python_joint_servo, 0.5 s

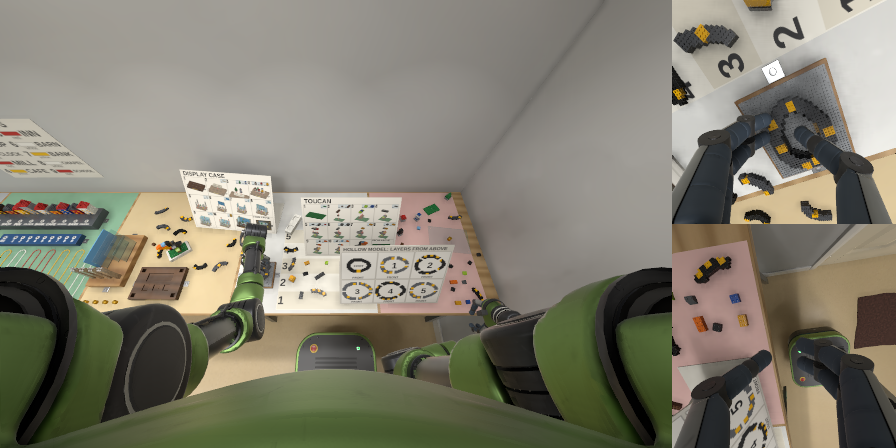R joints 76 -14 106 39 -80 104, 223 -501 133, 0 0 -100, -100 5 0, 26, tips 0 -22 145, 12 21 147, -12 21 147. L joints 11 10 67 -25 -106 -41, 440 332 50, 2 -1 -100, -86 50 -3, 25, tips 0 20 146, 12 -22 149, -12 -22 149. Torso joints 816. Base. Head 0 59. Camera 100 1 1006, 51 0 -86, 0 -100 0
right.servo_j([1.323, -0.253, 1.848, 0.678, -1.403, 1.813])
right.gripper.move(0.026)
right.move_thumb(0.000, -0.022, 0.145)
right.move_index(0.012, 0.021, 0.147)
right.move_middle(-0.012, 0.021, 0.147)
left.servo_j([0.186, 0.166, 1.163, -0.438, -1.844, -0.723])
left.gripper.move(0.025)
left.move_thumb(0.000, 0.020, 0.146)
left.move_index(0.012, -0.022, 0.149)
left.move_middle(-0.012, -0.022, 0.149)
torso.move(0.816)
base.move(0.000, 0.000, 0.000)
head.move(0.001, 1.030)

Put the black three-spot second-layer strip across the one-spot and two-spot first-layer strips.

right.servo_j([1.325, -0.253, 1.847, 0.679, -1.403, 1.811])
left.servo_j([0.175, 0.176, 1.152, -0.433, -1.849, -0.712])
left.gripper.move(0.022)
left.move_index(0.012, -0.019, 0.147)
left.move_middle(-0.012, -0.020, 0.147)
